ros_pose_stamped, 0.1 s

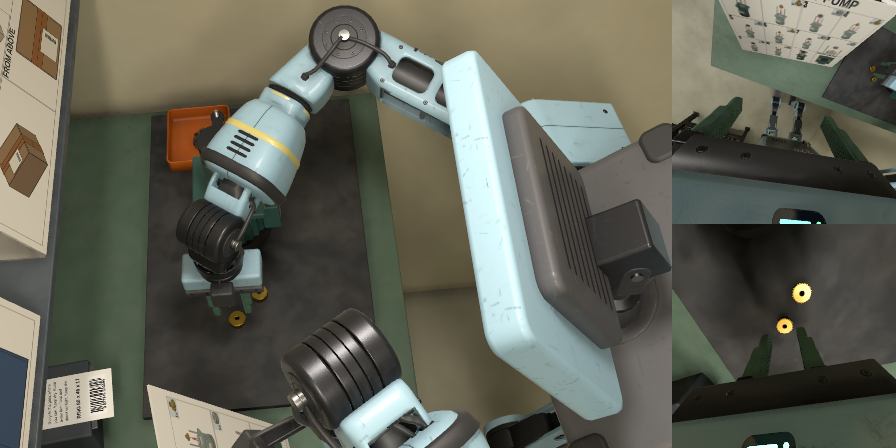R 539 -286 69, 0 0 -100, -99 16 0, 35. L 442 121 460, 0 0 -100, 0 -100 0, 110. Base. Camera 488 421 1337, -9 -54 -84, -98 22 -4
right_pose: {position: {x: 0.5392, y: -0.2864, z: 0.0689}, orientation: {x: 0.647, y: -0.762, z: -0.002, w: 0.001}}
right_gripper: {position: 0.0355}
left_pose: {position: {x: 0.4420, y: 0.1212, z: 0.4598}, orientation: {x: 1.000, y: 0.001, z: -0.001, w: 0.001}}
left_gripper: {position: 0.1100}
base: {forward: 0.0000, left: 0.0000, turn_left: 0.000}

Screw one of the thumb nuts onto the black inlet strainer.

right_pose: {position: {x: 0.5383, y: -0.2868, z: 0.0569}, orientation: {x: 0.647, y: -0.762, z: -0.002, w: 0.001}}
left_pose: {position: {x: 0.4420, y: 0.1212, z: 0.4597}, orientation: {x: 1.000, y: 0.001, z: -0.001, w: 0.001}}
base: {forward: -0.0002, left: 0.0002, turn_left: 0.000}
